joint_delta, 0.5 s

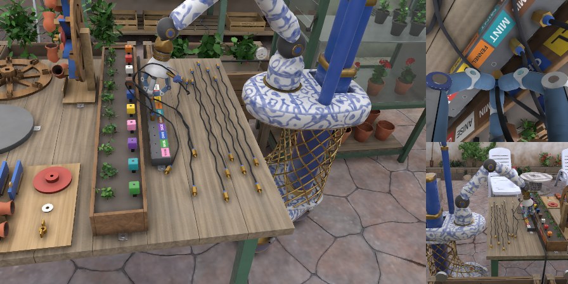R joints -7 33 2 96 0 38 -1, 599 84 78, 22 5 -97, 96 16 23, 6, tips 0 -12 133, 10 5 131, -9 5 131. Torso joints 494. Base. Camera 677 1229 805, -21 -75 -63, -97 20 9

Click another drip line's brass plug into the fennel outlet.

R515570507371527666507494t500508495i490495493m510495493 B500500500
